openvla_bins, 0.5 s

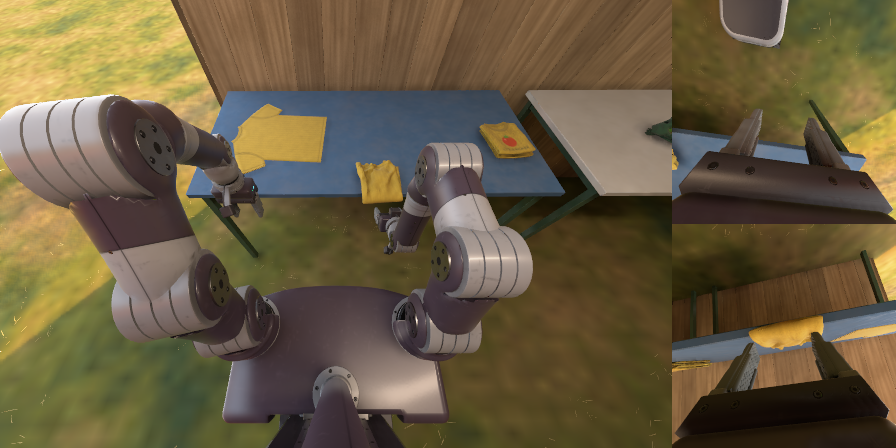R 191 -44 824, 1 -40 91, -100 -1 0, 74. L -256 -37 655, 0 50 87, -100 0 0, 60. Base. Head 0 60. Camera 750, 0 -50 -87

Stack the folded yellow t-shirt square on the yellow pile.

128 127 135 148 97 185 200 128 128 128 128 128 128 162 128 128 128 128 128
